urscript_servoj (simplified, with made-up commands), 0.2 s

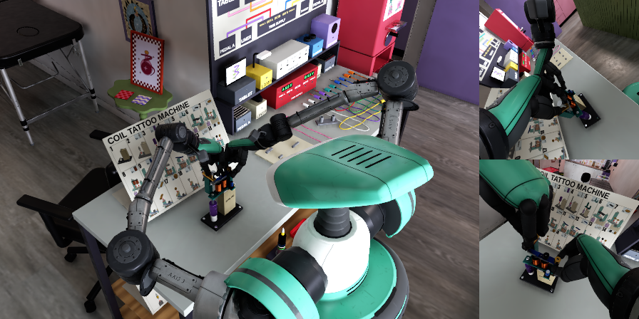R joints -14 132 15 128 87 -17 76, 466 -148 1061, 2 44 -90, 100 4 4, 3, tips 16 34 125, 16 59 126, 7 45 63, -10 43 56, -22 42 51. L joints 95 22 -73 84 110 -74 -33, 463 -73 1110, -1 -4 -100, 10 99 -4, 0, tips 3 -37 125, 26 -56 125, 7 -45 71, -10 -40 65, -21 -40 58. Torso joints 278. Base. Camera -223 566 1950, 51 -56 -65, -74 -67 0
right: servoj([-0.2517, 2.3082, 0.2652, 2.2369, 1.5176, -0.2971, 1.3304])
right: rq_move(247)
right: set_thumb([0.016, 0.034, 0.125])
right: set_index([0.016, 0.059, 0.126])
right: set_middle([0.007, 0.045, 0.063])
right: set_ring([-0.010, 0.043, 0.056])
right: set_little([-0.022, 0.042, 0.051])
left: servoj([1.6612, 0.3766, -1.2756, 1.4700, 1.9147, -1.2843, -0.5776])
left: rq_move(255)
left: set_thumb([0.003, -0.037, 0.125])
left: set_index([0.026, -0.056, 0.125])
left: set_middle([0.007, -0.045, 0.071])
left: set_ring([-0.010, -0.040, 0.065])
left: set_little([-0.021, -0.040, 0.058])
set_torso([0.278])
set_base([0.000, 0.000, 0.0000])

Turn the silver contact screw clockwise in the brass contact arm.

right: servoj([-0.2515, 2.3091, 0.2660, 2.2372, 1.5167, -0.2975, 1.3328])
right: rq_move(255)
right: set_thumb([0.019, 0.057, 0.117])
right: set_index([0.020, 0.037, 0.117])
right: set_middle([0.007, 0.045, 0.062])
right: set_little([-0.021, 0.041, 0.051])
left: rq_move(243)
left: set_thumb([0.005, -0.032, 0.125])
left: set_index([0.024, -0.062, 0.125])
left: set_ring([-0.010, -0.040, 0.064])
set_base([0.000, 0.000, -0.0001])
